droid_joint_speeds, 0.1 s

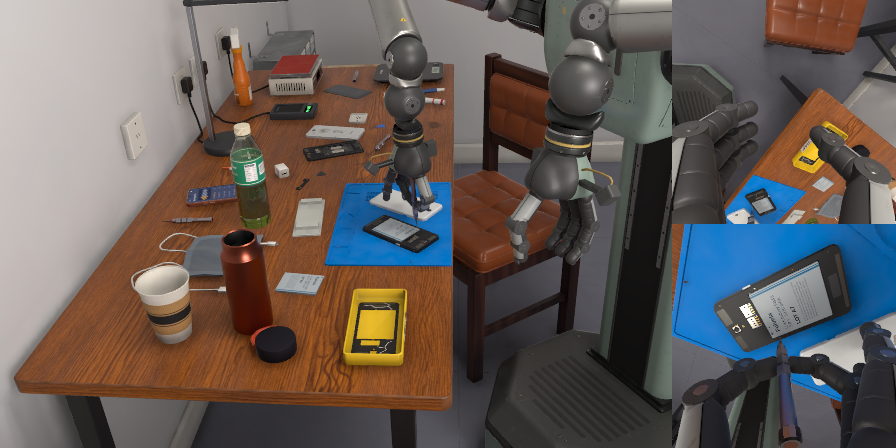R joints 114 33 -126 123 -61 9 -96, 416 -165 58, -7 0 -100, 1 -100 0, 5, tips 0 -13 129, 23 81 144, 0 10 131, -23 81 144. L joints 139 55 -126 125 -76 15 -26, 472 292 216, 18 0 -98, 98 -2 18, 52, tips 0 36 145, 23 -34 146, 0 -34 146, -23 -34 146. Torso joints 629. Base. Camera 1056 971 770, -33 -80 -49, -90 42 -8

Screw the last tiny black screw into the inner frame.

[-0.05, 0.17, 0.10, 0.08, 0.00, -0.04, 1.99, 1.00, 0.000, 0.000, 0.000, 0.000, 0.000, 0.000, 0.000, 0.000, 0.000, 0.000, 0.000, 0.000, 0.02, 0.00, 0.01, 0.00, -0.01, 0.02, -0.01, 0.59, 0.000, 0.000, 0.000, 0.000, 0.000, 0.000, 0.000, 0.000, 0.000, 0.000, 0.000, 0.000, -0.008, 0.000, 0.000, 0.00]
